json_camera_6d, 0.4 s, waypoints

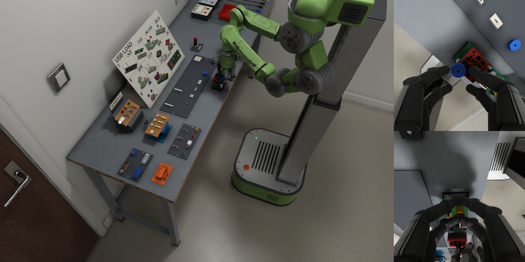R 170 -363 1602, -13 81 57, 93 31 -21, 0, tips 18 -7 146, 18 6 146, -18 5 145, -18 -8 145. L 142 -272 1502, 0 58 81, -34 -76 55, 31, tips 18 22 146, 18 -24 147, -18 -20 146, -18 21 146. Base. Camera 1997, -1 -58 -81
{"right": {"position": [0.170, -0.363, 1.602], "rotation": [0.347, -0.501, 0.793, 0.928, 0.305, -0.214], "gripper": 0.000, "thumb": [0.018, -0.007, 0.146], "index": [0.018, 0.006, 0.146], "middle": [-0.018, 0.005, 0.145], "ring": [-0.018, -0.008, 0.145]}, "left": {"position": [0.142, -0.272, 1.502], "rotation": [-0.942, 0.275, -0.194, -0.336, -0.763, 0.551], "gripper": 0.031, "thumb": [0.018, 0.022, 0.146], "index": [0.018, -0.024, 0.147], "middle": [-0.018, -0.020, 0.146], "ring": [-0.018, 0.021, 0.146]}, "base": [0.000, 0.000, 0.000]}

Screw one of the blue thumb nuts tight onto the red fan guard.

{"right": {"position": [0.172, -0.358, 1.609], "rotation": [0.352, -0.510, 0.784, 0.928, 0.300, -0.222], "gripper": 0.000, "thumb": [0.018, -0.004, 0.145], "index": [0.018, 0.002, 0.144], "middle": [-0.018, 0.002, 0.144], "ring": [-0.018, -0.005, 0.145]}, "left": {"position": [0.130, -0.280, 1.508], "rotation": [-0.290, 0.777, -0.559, -0.957, -0.232, 0.174], "gripper": 0.030, "thumb": [0.018, 0.022, 0.146], "index": [0.018, -0.023, 0.147], "middle": [-0.018, -0.022, 0.146], "ring": [-0.018, 0.023, 0.146]}, "base": [0.000, 0.000, 0.000]}
